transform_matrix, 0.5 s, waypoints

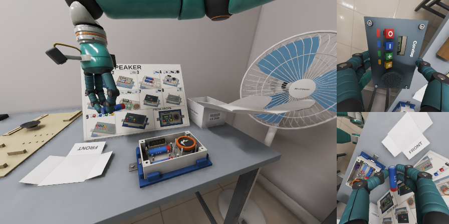R 492 -156 154, -8 4 -100, 98 19 -7, 13, tips 0 -16 145, 12 14 146, -12 14 146. L 336 269 136, 0 1 -100, 99 -17 0, 97, tips 0 59 145, 12 -56 147, -12 -56 147. Base. Head -46 22. Camera 173 -67 254, 64 -67 -37, -72 -69 0
right matrix: -0.182 0.980 -0.082 0.492 0.982 0.186 0.040 -0.156 0.055 -0.073 -0.996 0.154; gripper: 0.013; thumb: 0.000 -0.016 0.145; index: 0.012 0.014 0.146; middle: -0.012 0.014 0.146
left matrix: 0.168 0.986 -0.002 0.336 0.986 -0.168 0.008 0.269 0.007 -0.003 -1.000 0.136; gripper: 0.097; thumb: 0.000 0.059 0.145; index: 0.012 -0.056 0.147; middle: -0.012 -0.056 0.147
base: 0.000 0.000 0.000
head: -0.804 0.383

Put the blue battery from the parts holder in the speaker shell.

right matrix: 0.385 0.917 -0.106 0.374 0.916 -0.365 0.165 -0.205 0.112 -0.160 -0.981 0.115; gripper: 0.000; thumb: 0.000 -0.005 0.141; index: 0.012 0.005 0.143; middle: -0.012 0.006 0.143
left matrix: 0.168 0.986 -0.001 0.335 0.986 -0.168 0.007 0.269 0.007 -0.002 -1.000 0.137; gripper: 0.082; thumb: 0.000 0.014 0.139; index: 0.012 -0.020 0.144; middle: -0.012 -0.021 0.144
